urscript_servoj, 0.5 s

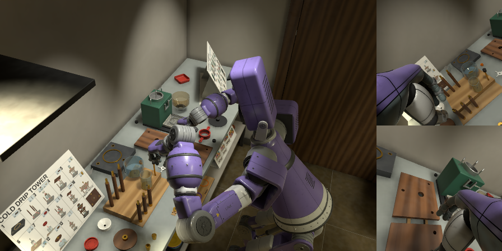R joints 107 50 -86 118 43 -93 97, 527 -201 137, 0 0 -100, 86 -51 0, 71, tips 15 4 124, 24 90 125, 6 89 125, -10 40 66. L joints 133 72 -60 125 92 -97 44, 419 251 401, 0 0 -100, -99 15 0, 15, tips 15 -32 124, 24 -62 126, 6 -62 125, -10 -40 66. Torso joints 389. Base. Camera -16 1030 1313, 30 -71 -64, -92 -39 1
servoj([1.8684, 0.8788, -1.5069, 2.0509, 0.7561, -1.6277, 1.6905]) # right
rq_move(68) # right
set_thumb([0.015, 0.004, 0.124]) # right
set_index([0.024, 0.090, 0.125]) # right
set_middle([0.006, 0.089, 0.125]) # right
set_ring([-0.010, 0.040, 0.066]) # right
servoj([2.3265, 1.2571, -1.0476, 2.1731, 1.6103, -1.6878, 0.7715]) # left
rq_move(214) # left
set_thumb([0.015, -0.032, 0.124]) # left
set_index([0.024, -0.062, 0.126]) # left
set_middle([0.006, -0.062, 0.125]) # left
set_ring([-0.010, -0.040, 0.066]) # left
set_torso([0.389])
set_base([0.000, 0.000, 0.0000])

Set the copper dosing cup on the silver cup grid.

servoj([1.8791, 0.6779, -1.5204, 2.2494, 0.7728, -1.7895, 1.8063]) # right
set_ring([-0.010, 0.041, 0.065]) # right
servoj([2.3276, 1.2569, -1.0468, 2.1722, 1.6108, -1.6882, 0.7710]) # left
set_base([0.000, 0.000, -0.0001])
